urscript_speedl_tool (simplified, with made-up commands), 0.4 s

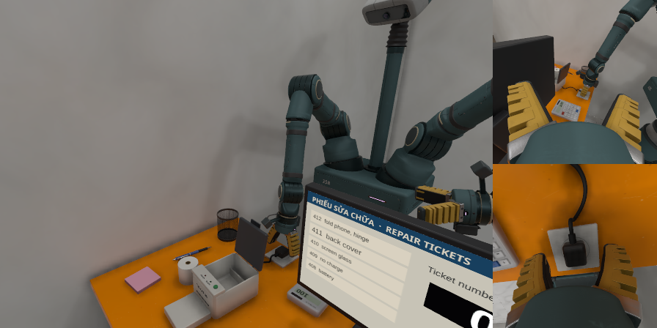R 127 564 790, -10 99 -9, -67 0 74, 70. L 376 273 546, -87 15 47, 48 3 88, 87. Camera 1356, 0 32 95, 100 -1 0

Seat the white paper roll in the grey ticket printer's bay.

right: speedl(in_tool([0.127, 0.106, -0.090, 0.13, 0.40, -0.21]), a=5)
right: rq_move(53)
left: speedl(in_tool([0.000, 0.000, 0.000, 0.00, 0.00, 0.00]), a=5)
left: rq_move(1)
